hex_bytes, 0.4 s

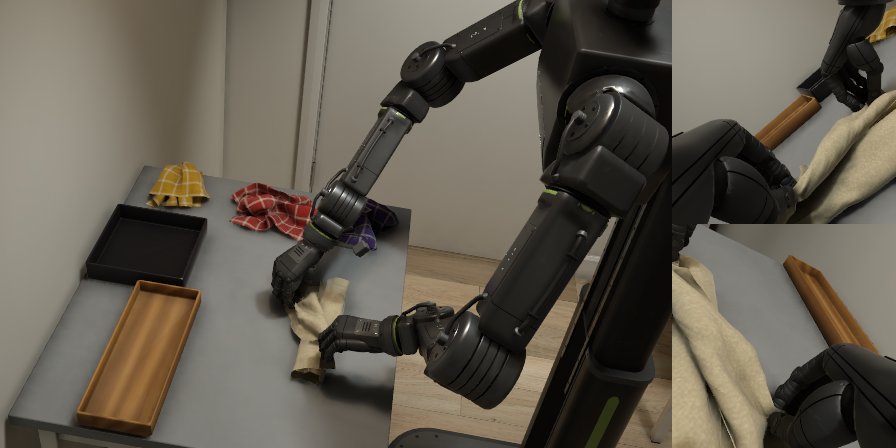R 38 1089 1108, 0 100 -6, -81 -3 -58, 0, tips 13 39 102, 19 49 105, 4 48 104, -11 44 102, -23 46 92. L 107 1058 966, -38 91 15, 89 41 -19, 0, tips 11 -42 100, 15 -49 106, 3 -46 104, -11 -41 102, -23 -43 92. Base. Camera 1111, 7 63 77, 99 -11 0

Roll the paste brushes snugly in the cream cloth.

8037C173E7917F98DDFFF800800800800800800800800800800800800800800800800800800800800800FFF800800800800800800800800800800800800800800800800800800
